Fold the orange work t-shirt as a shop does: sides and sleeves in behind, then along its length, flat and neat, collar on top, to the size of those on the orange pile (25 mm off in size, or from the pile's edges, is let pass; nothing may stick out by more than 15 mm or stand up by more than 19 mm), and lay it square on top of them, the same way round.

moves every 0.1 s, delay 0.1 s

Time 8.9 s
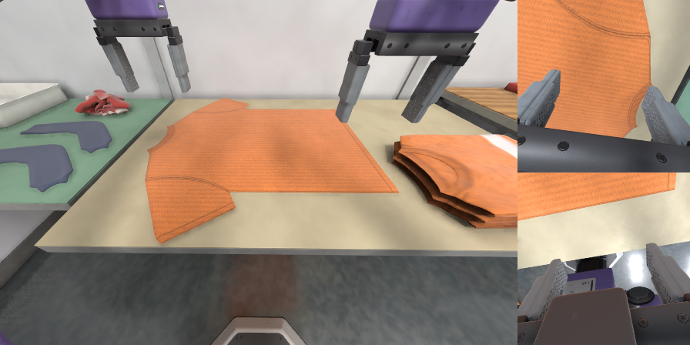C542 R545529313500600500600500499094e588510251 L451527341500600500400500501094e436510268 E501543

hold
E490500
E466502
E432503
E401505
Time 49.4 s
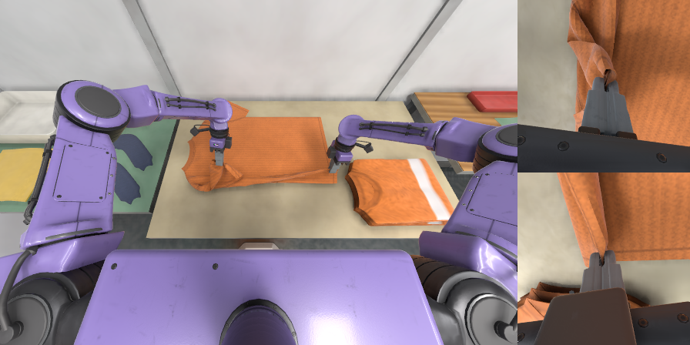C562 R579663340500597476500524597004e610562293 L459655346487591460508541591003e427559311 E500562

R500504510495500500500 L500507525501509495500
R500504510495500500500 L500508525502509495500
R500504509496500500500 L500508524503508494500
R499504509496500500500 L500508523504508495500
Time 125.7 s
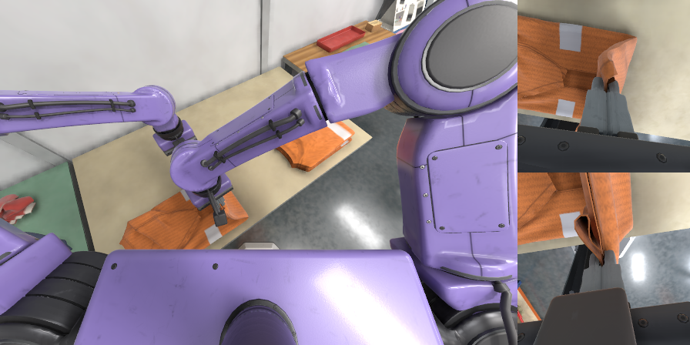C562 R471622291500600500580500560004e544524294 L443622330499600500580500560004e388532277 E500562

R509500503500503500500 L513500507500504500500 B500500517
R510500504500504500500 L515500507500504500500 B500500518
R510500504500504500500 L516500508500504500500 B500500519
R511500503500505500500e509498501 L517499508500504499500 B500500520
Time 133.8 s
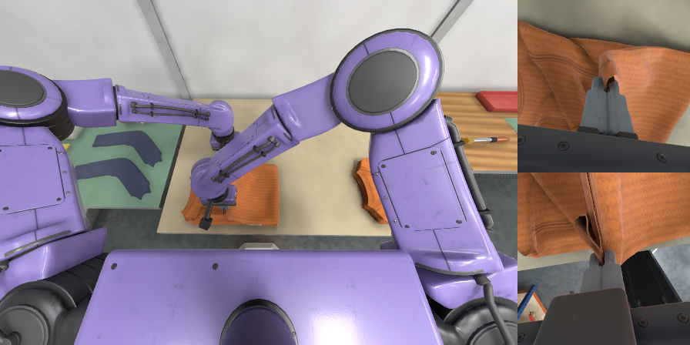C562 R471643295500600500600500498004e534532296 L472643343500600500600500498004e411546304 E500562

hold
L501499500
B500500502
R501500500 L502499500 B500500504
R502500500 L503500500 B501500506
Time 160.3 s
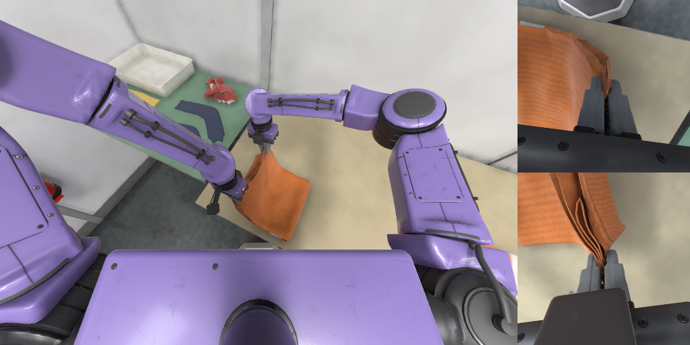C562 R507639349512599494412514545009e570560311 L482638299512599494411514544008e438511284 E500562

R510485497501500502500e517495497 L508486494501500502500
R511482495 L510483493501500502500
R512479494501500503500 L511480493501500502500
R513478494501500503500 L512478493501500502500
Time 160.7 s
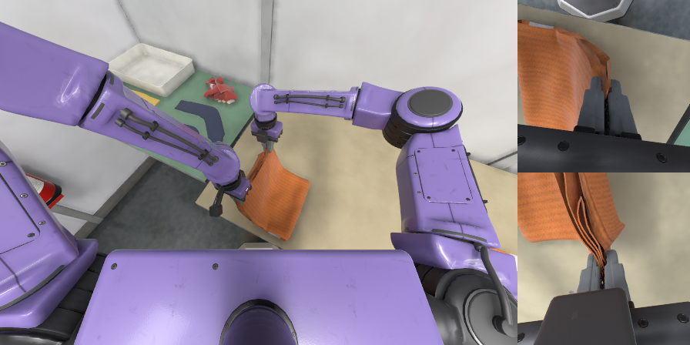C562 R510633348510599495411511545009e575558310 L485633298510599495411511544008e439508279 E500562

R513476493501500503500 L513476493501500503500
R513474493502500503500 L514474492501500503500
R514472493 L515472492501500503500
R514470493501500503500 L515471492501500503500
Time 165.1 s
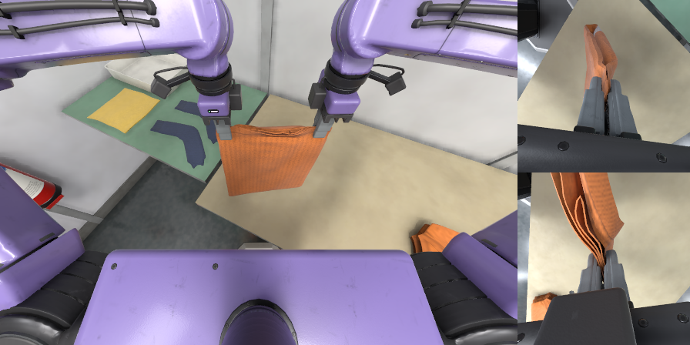C562 R536582321500600500503500600008e606524275 L479581323500600500503500600008e404525287 E500562

R492499489500517500500e495493496 L495499522501517500500
R491500490500516500500 L496500521500516500500
R491499490500515500500 L496500520500516500500
R491500491500515500500 L497500518500515500500
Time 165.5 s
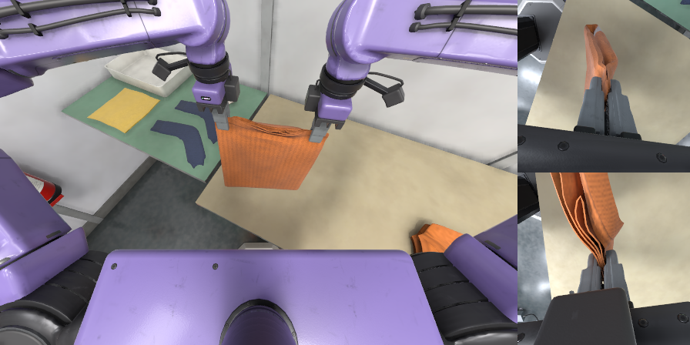C562 R533581317500600500522500598008e604521273 L478581330500600500522500598008e404529291 E500562

R491499491500514500500 L497500517500514500500
R490500492500513500500 L498500516500513500500
R490500493499512500500 L498500515500512500500
R490500494499511500500 L498500514501511500500
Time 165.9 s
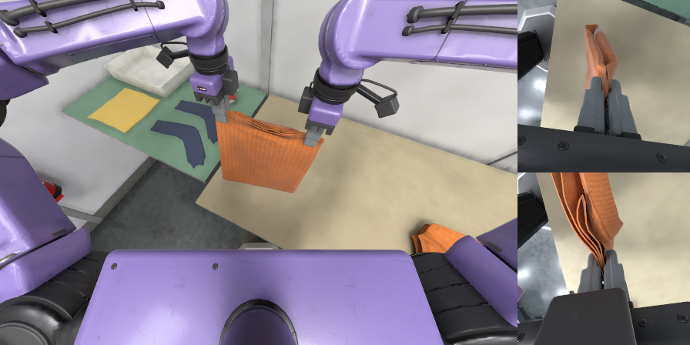C562 R529581315500600500536500593008e601518272 L477581335500600499536501593008e405532293 E500562

R491500495500510500500 L498500513501510500500
R492500496500508500500 L498500511500508500500
R493500497500507500500 L498500509500507500500
R493499498500506500500 L498499507500506500500
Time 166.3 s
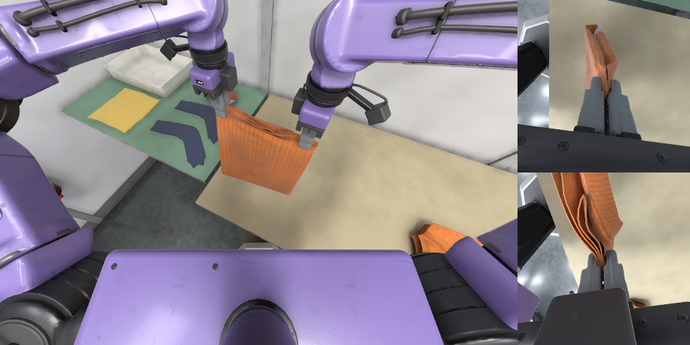C562 R527581314500600500546500589008e599516272 L477581339500600500546501589008e406533295 E500562

R494499499 L498499506501505500500
R495499500500503500500 L498499505
R497500500
L499500501500501500500
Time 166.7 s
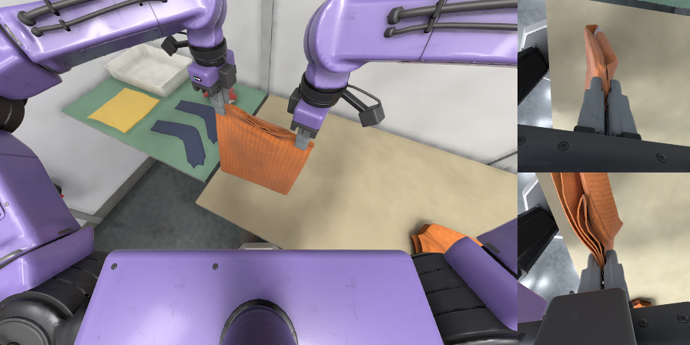C562 R525581313500600500549500587008e597515272 L476581341500600500549500587008e406534295 E500562

hold
hold
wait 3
B500500498
B500500493
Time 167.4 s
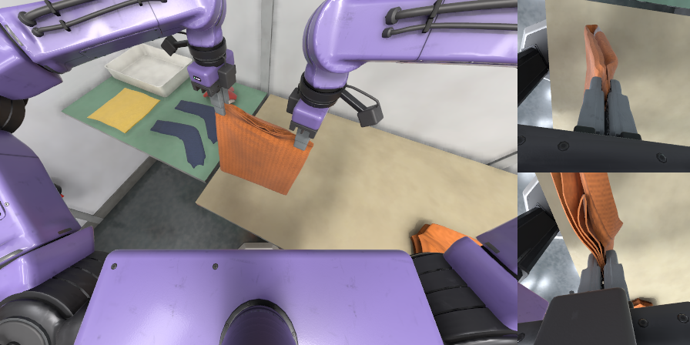C562 R525581313500600500549500587008e597515272 L476581341500600500549500587008e406534295 E500562

B500500487
B500500481
B500500475
R501500499500501500500 B500500470
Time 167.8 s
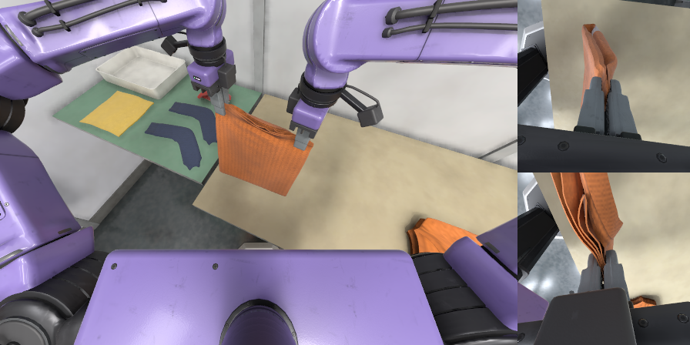C562 R525581313500600500549500587008e597515272 L476581341500600500549500587008e406534295 E500562

L501500500 B500500464
B500500459
L501499500 B500500454
L501499500 B500500449
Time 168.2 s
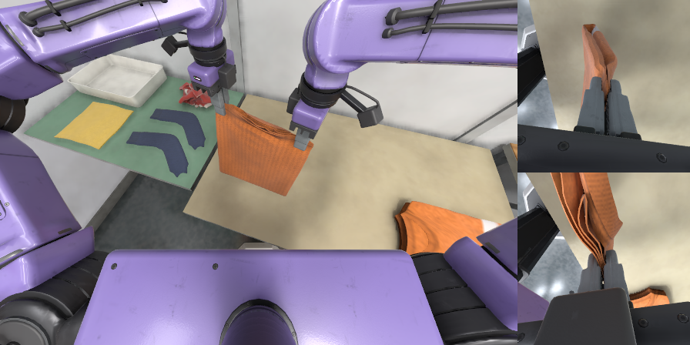C562 R525581313500600500550500587008e597514272 L476581341500600500549500587008e406534295 E500562

R501499500 B500500444
B500500440
B500500436
B500500432
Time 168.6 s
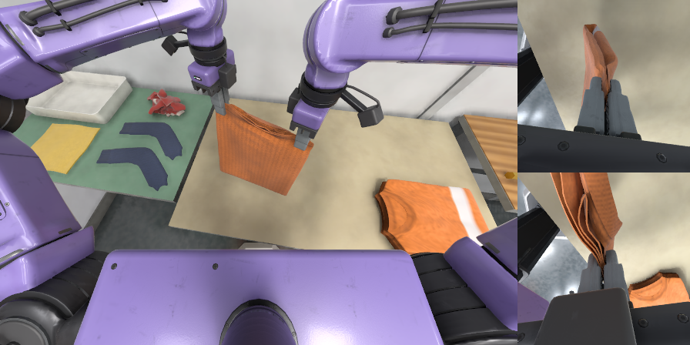C562 R525581313500600500550500587008e597514271 L476581341500600500549500587008e406534295 E500562

R501500499 L501500499 B500500428
B500500425
B500500423
L501499500 B500500420
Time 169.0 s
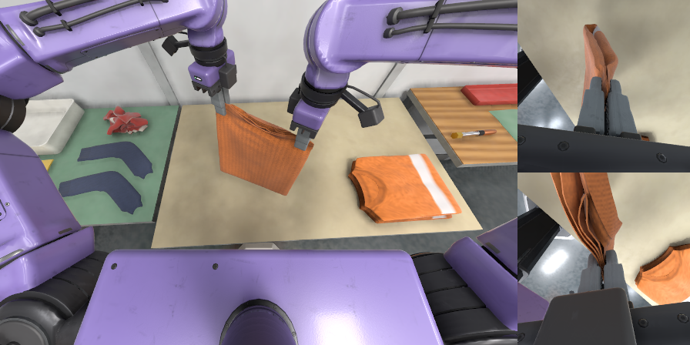C562 R525581313500600500550500587007e597515271 L476581341500600500549500587008e406534295 E500562

B500500418
B500500416
L500499499500501500500 B500500414
B500500413
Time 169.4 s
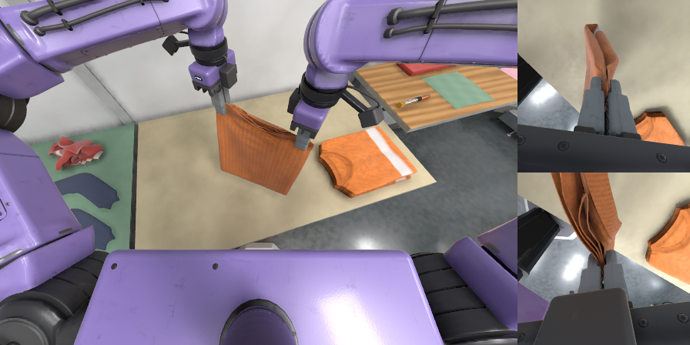C562 R525581313500600500550500587007e597515271 L476581341500600500550500587008e407534295 E500562

B500500413
B500500413
B500500412
L500500500 B500500413
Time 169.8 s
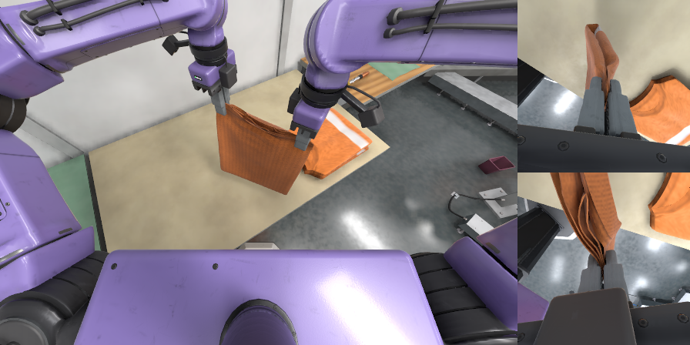C562 R525581313500600500550500587007e597515271 L476581341500600500550500587008e407534295 E500562

B500500414
B500500416
B500500417
B500500420
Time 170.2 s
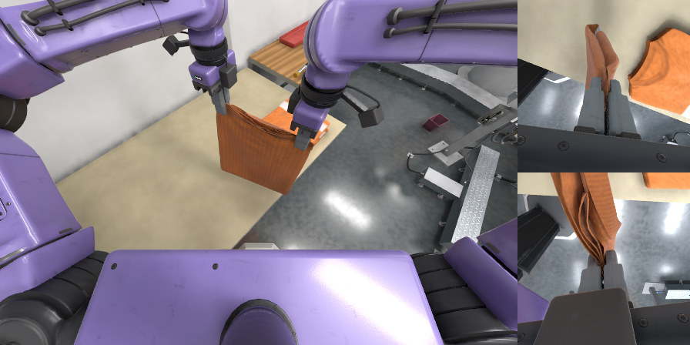C562 R525581313500600500550500587007e597515271 L476581341500600500550500587008e407534295 E500562

B500500422
B500500425
B500500428
L499499499 B500500433
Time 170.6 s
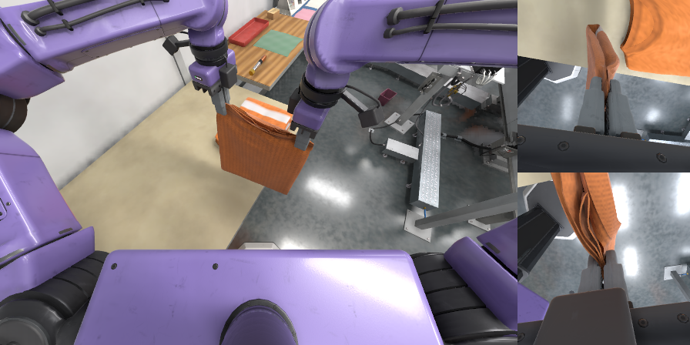C562 R525581313500600500550500587007e597515271 L476581341500600500550500587008e407534296 E500562

B500500437
B500500440
B500500444
B500500449
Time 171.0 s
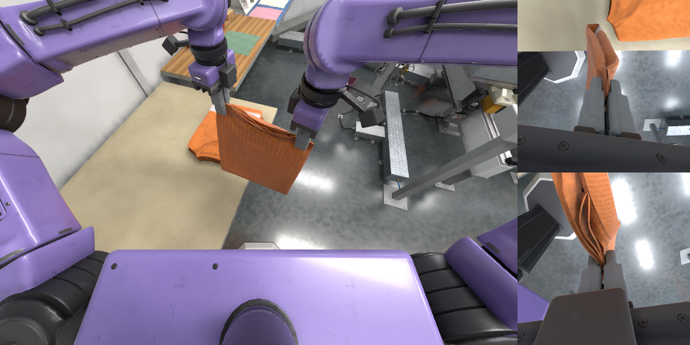C562 R525581313500600500550500587007e597515271 L476581341500600500550500587008e407534295 E500562

B500500455
R499499500 B500500460
B500500465
B500500470
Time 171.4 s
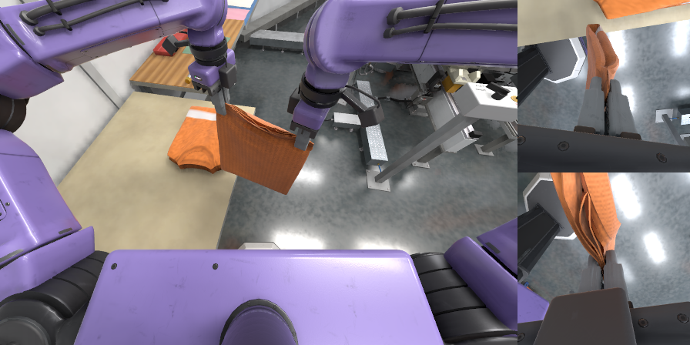C562 R525581313500600500550500587007e597514271 L476581341500600500550500587008e406534295 E500562

L499500500 B500500476
B500500482
R499500500 L498500499 B500500488
B500500493
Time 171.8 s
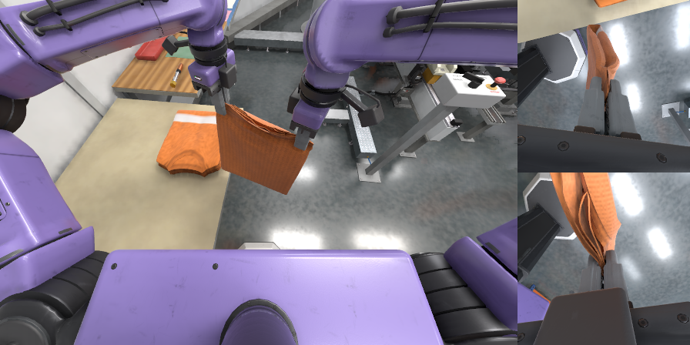C562 R525581313500600500550500587007e596514272 L476581341500600500550500587008e406534295 E500562

B503500500
B511500509
L500500501500500500500 B522500519
B534501528
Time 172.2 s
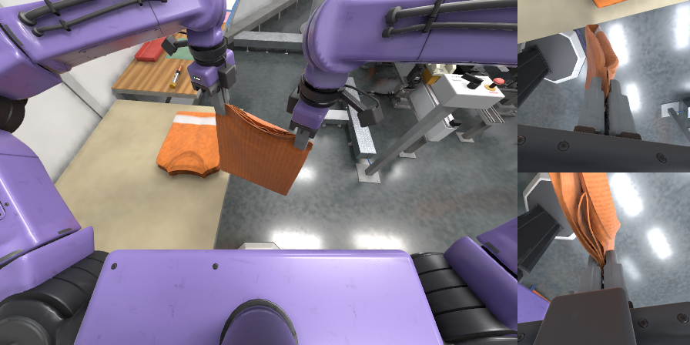C561 R525581314500600501550499587007e596515274 L476581342500600501550500587008e406534297 E500562

R499502505499500500500 L498502506 B544501537
R498501505 B553502543
B560503548
B564503552
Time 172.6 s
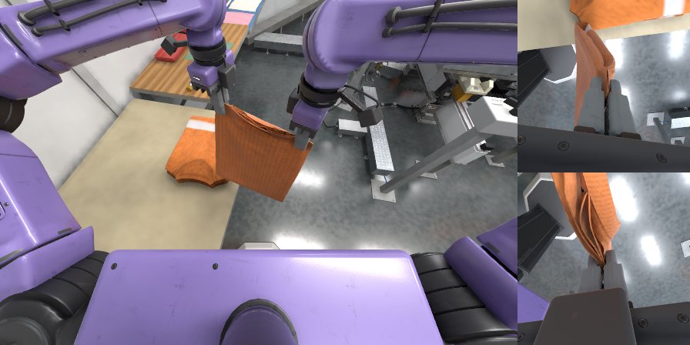C562 R524581313500600500550500587007e596514272 L476581341500600500550500587008e406534295 E500562

B566503552
R499500500 B566503552
L499500500500499500500 B564503551
L499500499 B559503548
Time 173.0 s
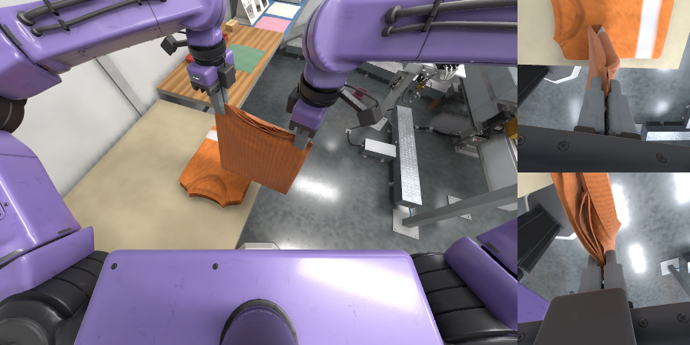C562 R524581313500600500550500587007e596514271 L476581341500600500550500587008e406534295 E500562

B553502542
B544502534
B534501526
B522501517
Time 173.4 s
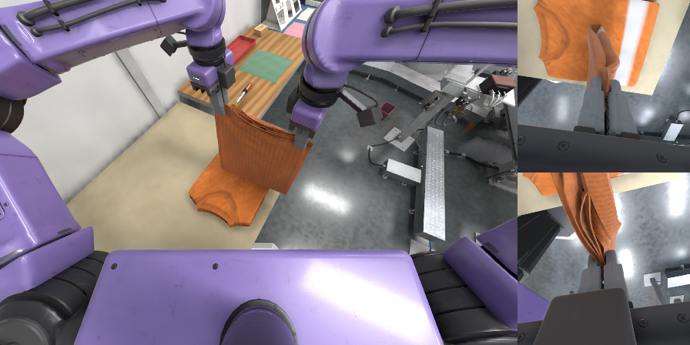C562 R525582313500600499550500587007e597514271 L476582341500600500549500587008e406534294 E500562

R502498496 L502498496 B510500507
hold
hold
hold
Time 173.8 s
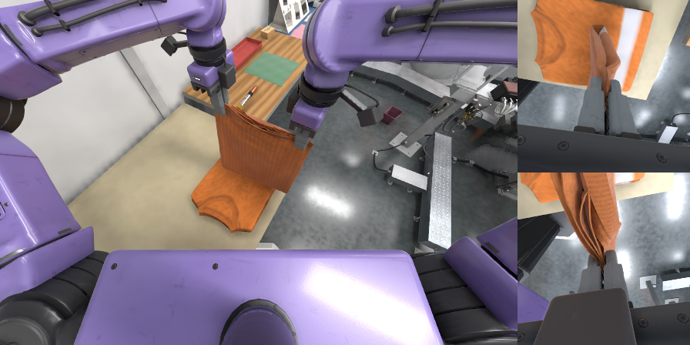C561 R525581314500600500550500587007e596514272 L476581341500600500549500587008e406534296 E500562

L500500501
R499501502
hold
hold
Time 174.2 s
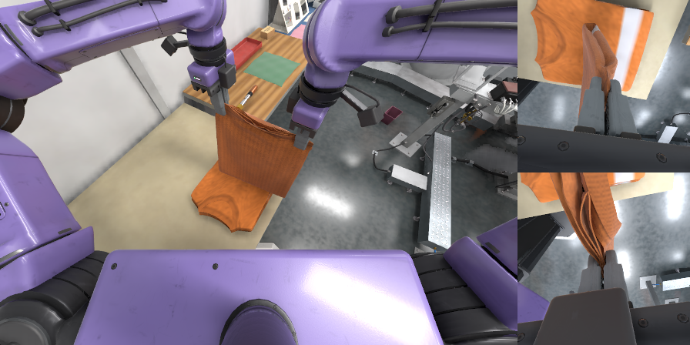C562 R525581313500600500550500587007e597514271 L476581341500600500549500587008e406534295 E500562

hold
hold
hold
hold
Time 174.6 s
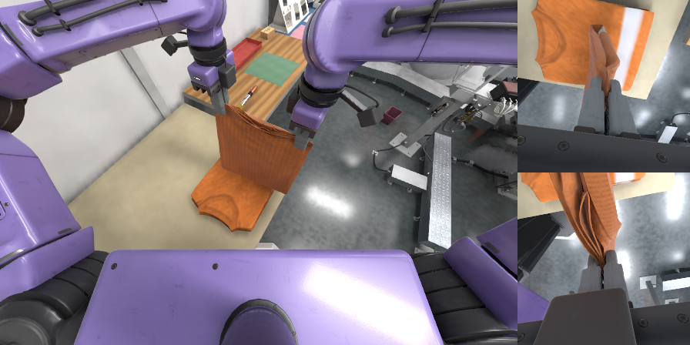C562 R525581313500600500550500587007e596514272 L476581341500600500549500587008e406534295 E500562

hold
hold
hold
hold
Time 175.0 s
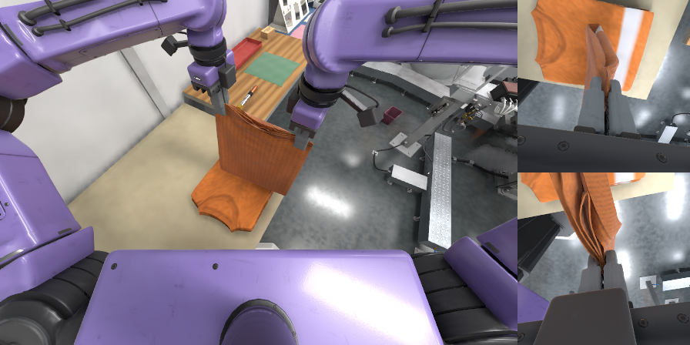C562 R525581313500600500550500587007e596514272 L476581341500600500549500587008e406534295 E500562

hold
hold
hold
hold
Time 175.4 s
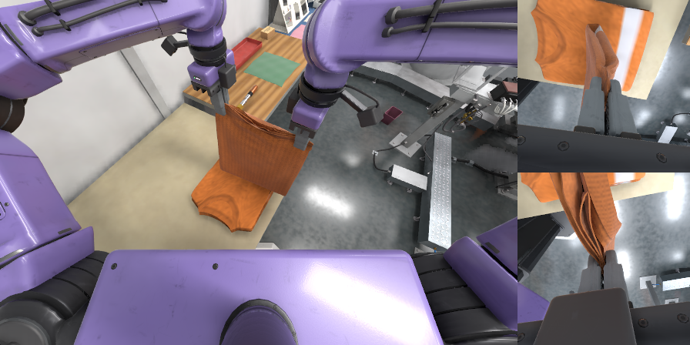C562 R525581313500600500550500587007e596514272 L476581341500600500549500587008e406534295 E500562

hold
hold
hold
hold
hold
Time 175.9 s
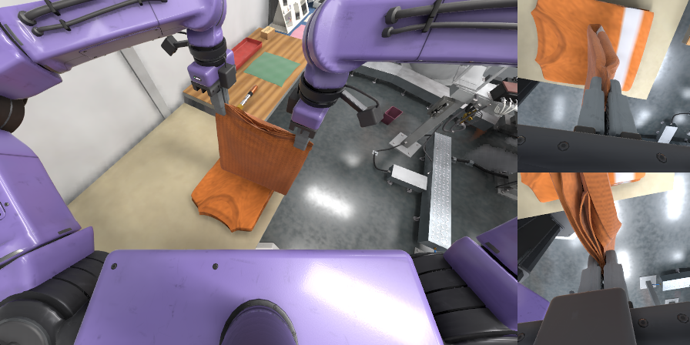C562 R525581313500600500550500587007e596514272 L476581341500600500549500587008e406534295 E500562

hold
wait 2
R500500506501500500500 L500500506
R501500512 L501500512501500499500
R501500517502500499500 L501500519502501499500
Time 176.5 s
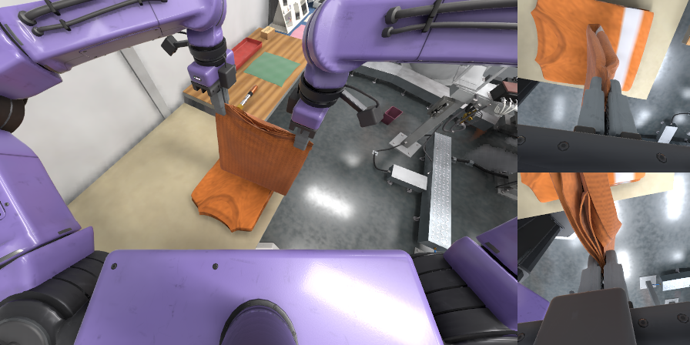C562 R525581314500600500550499587007e596514272 L476581342500600500549500587008e407534296 E500562

R502500521502500499500 L502500522503501498500
R502500523503501498500 L502500525
R502500524 L503500526503500498500
R502500525503501498500 L503500527503500498500
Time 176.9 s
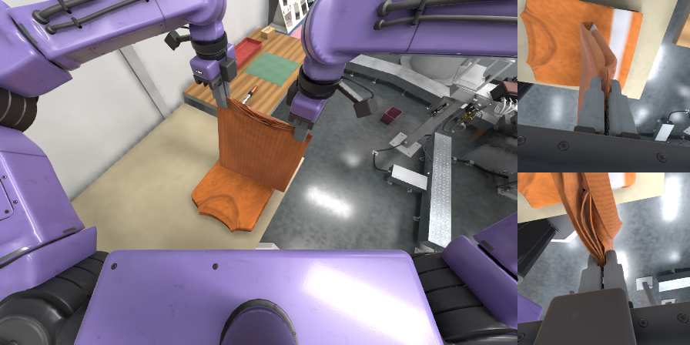C562 R525581321502600503550497586007e594514275 L477581349502600502550497586008e410535298 E500562

R502500526503501498500 L503500528504501498500e510509510
R503500527504501498500 L504500528504501498500
R503500527504501498500e494504511 L504501529504501498500
R503501526504501498500 L504501528504501498500
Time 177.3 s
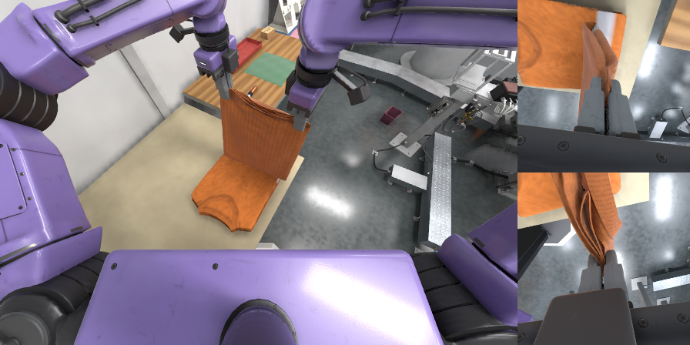C562 R526582330504600506551493585007e591515278 L478582359504600506551493586008e414538301 E500562

R504501526504501498500 L505501528504501498500
R504502524504501498500 L505501527504501498500
R504501524504501498500 L505501526505501498500
R504502522504501498500 L505501524505501498500
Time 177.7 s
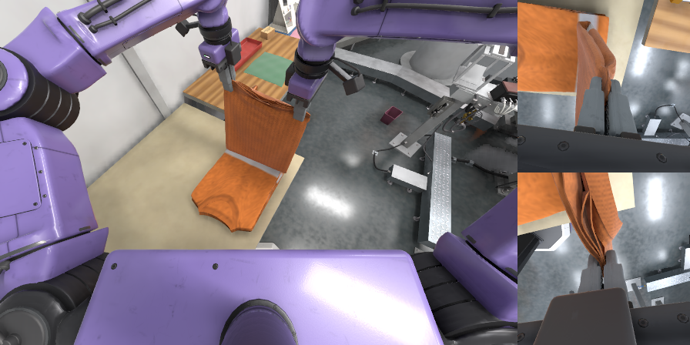C562 R527582339506599510552488584007e588516281 L479582368506599509552489585008e419540304 E500562

R504502521504501498500 L505502522504501498500
R504502519504501498500 L505502521504501498500
R504501517503501498500 L505502520504501498500e510509506
R504502515503501498500 L505502518504501498500
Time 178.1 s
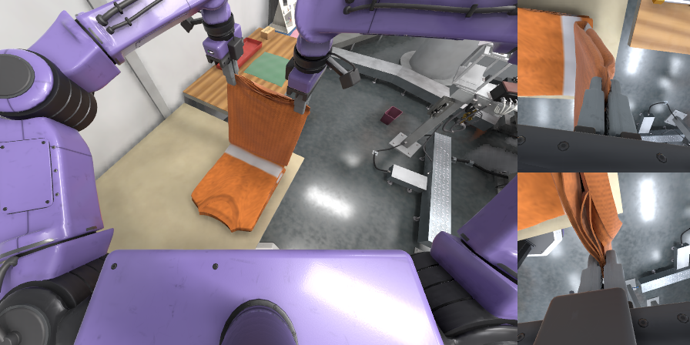C562 R529583346509599514553483583007e586517283 L481583376508599513553484583008e423543306 E500562

R504502514503501498500 L505502516503501498500
R504502513503501498500e499504505 L505502514503500498500
R504502511503501499500 L505502512503500498500
R504501509503501499500 L505501510503500498500
